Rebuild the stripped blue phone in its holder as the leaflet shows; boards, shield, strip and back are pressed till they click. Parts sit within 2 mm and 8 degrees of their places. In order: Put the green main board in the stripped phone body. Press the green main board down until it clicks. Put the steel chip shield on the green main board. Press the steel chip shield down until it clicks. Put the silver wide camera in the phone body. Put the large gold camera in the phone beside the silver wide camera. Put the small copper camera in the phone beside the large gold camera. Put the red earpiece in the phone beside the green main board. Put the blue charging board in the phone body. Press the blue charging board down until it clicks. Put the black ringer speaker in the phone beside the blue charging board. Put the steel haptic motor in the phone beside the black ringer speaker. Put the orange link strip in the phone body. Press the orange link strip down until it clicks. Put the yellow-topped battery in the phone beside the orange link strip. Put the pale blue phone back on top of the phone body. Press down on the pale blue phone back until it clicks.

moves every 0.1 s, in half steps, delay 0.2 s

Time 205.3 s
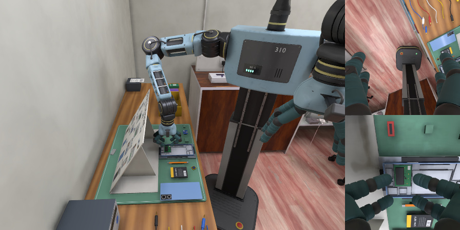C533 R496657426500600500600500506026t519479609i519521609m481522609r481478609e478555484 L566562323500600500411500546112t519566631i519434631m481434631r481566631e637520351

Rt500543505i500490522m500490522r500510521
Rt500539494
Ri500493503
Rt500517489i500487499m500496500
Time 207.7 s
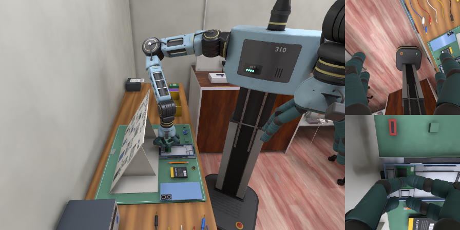C533 R495659426499600500600501506000t501502632i519513606m481512605r481487605e478556482 L567562323500600500411500546112t519566631i519434631m481434631r481566631e637519351

Rt500497501
hold
Rt500496502
hold
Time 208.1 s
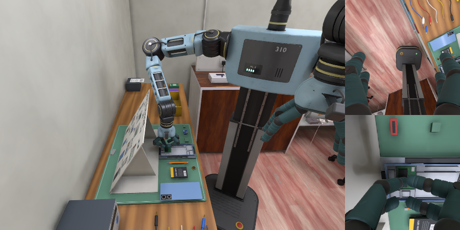C533 R494660426499600500600501506000t502503631i519513606m481512605r481487605e478556482 L567562323500600500411500546112t519566631i519434631m481434631r481566631e637520351

Rt499495503
R507518505
R508504503
R506492502t500495502
R504484501
R501480503t500496501
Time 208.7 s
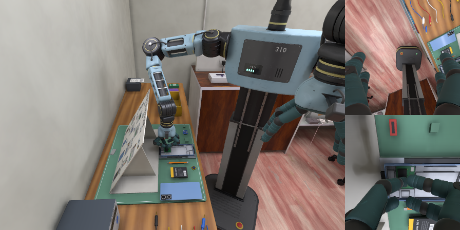C533 R495659426499600500600501506000t501501632i519513606m481512605r481487605e478556482 L567562323500600500411500546112t519566631i519434631m481434631r481566631e637520351

R503484503t500501500
Rt500503499
hold
hold
